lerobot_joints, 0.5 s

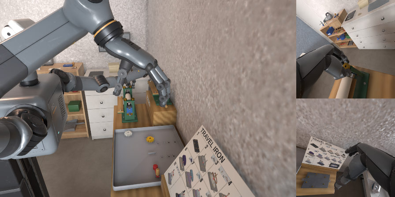R joints 38 121 11 120 110 -97 62, 413 -330 590, 0 0 -100, 91 -42 0, 96, tips 17 -13 122, 29 106 123, 6 107 125, -18 107 121. L joints 47 46 4 38 -5 -105 99, 519 686 197, 0 0 -100, 65 -76 0, 17, tips 17 -29 123, 25 -63 125, 6 -62 124, -13 -40 66. Torso joints 756. Base. Camera 340 -730 775, 20 88 -44, 97 -22 1
{"right_j1.pos": 38.3, "right_j2.pos": 121.5, "right_j3.pos": 10.9, "right_j4.pos": 119.7, "right_j5.pos": 110.4, "right_j6.pos": -96.8, "right_j7.pos": 61.7, "right_grip.pos": 100, "right_thumb_x.pos": 16.8, "right_thumb_y.pos": -12.7, "right_thumb_z.pos": 121.9, "right_index_x.pos": 29.1, "right_index_y.pos": 106.0, "right_index_z.pos": 123.5, "right_middle_x.pos": 5.6, "right_middle_y.pos": 107.0, "right_middle_z.pos": 124.6, "right_ring_x.pos": -18.0, "right_ring_y.pos": 106.8, "right_ring_z.pos": 121.1, "left_j1.pos": 47.1, "left_j2.pos": 45.8, "left_j3.pos": 3.9, "left_j4.pos": 37.6, "left_j5.pos": -4.9, "left_j6.pos": -104.8, "left_j7.pos": 99.4, "left_grip.pos": 18, "left_thumb_x.pos": 16.6, "left_thumb_y.pos": -28.8, "left_thumb_z.pos": 123.3, "left_index_x.pos": 24.9, "left_index_y.pos": -62.8, "left_index_z.pos": 124.7, "left_middle_x.pos": 5.6, "left_middle_y.pos": -62.4, "left_middle_z.pos": 124.1, "left_ring_x.pos": -13.1, "left_ring_y.pos": -40.0, "left_ring_z.pos": 65.6, "t1.pos": 755.7, "forward.pos": 0.0, "left.pos": 0.0, "turn_left.pos": 0.0}

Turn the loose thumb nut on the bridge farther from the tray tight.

{"right_j1.pos": 37.8, "right_j2.pos": 121.8, "right_j3.pos": 11.2, "right_j4.pos": 119.5, "right_j5.pos": 110.6, "right_j6.pos": -96.6, "right_j7.pos": 61.6, "right_grip.pos": 100, "right_thumb_x.pos": 16.8, "right_thumb_y.pos": -12.7, "right_thumb_z.pos": 121.9, "right_index_x.pos": 29.1, "right_index_y.pos": 105.9, "right_index_z.pos": 123.5, "right_middle_x.pos": 5.6, "right_middle_y.pos": 107.0, "right_middle_z.pos": 124.6, "right_ring_x.pos": -18.0, "right_ring_y.pos": 106.8, "right_ring_z.pos": 121.1, "left_j1.pos": 23.9, "left_j2.pos": 48.3, "left_j3.pos": 10.4, "left_j4.pos": 70.6, "left_j5.pos": 5.5, "left_j6.pos": -93.6, "left_j7.pos": 66.9, "left_grip.pos": 2, "left_thumb_x.pos": 18.7, "left_thumb_y.pos": -51.8, "left_thumb_z.pos": 115.8, "left_index_x.pos": 23.9, "left_index_y.pos": -51.1, "left_index_z.pos": 121.3, "left_middle_x.pos": 5.6, "left_middle_y.pos": -53.8, "left_middle_z.pos": 120.4, "left_ring_x.pos": -13.2, "left_ring_y.pos": -40.0, "left_ring_z.pos": 60.2, "t1.pos": 755.2, "forward.pos": 0.0, "left.pos": 0.0, "turn_left.pos": 0.0}
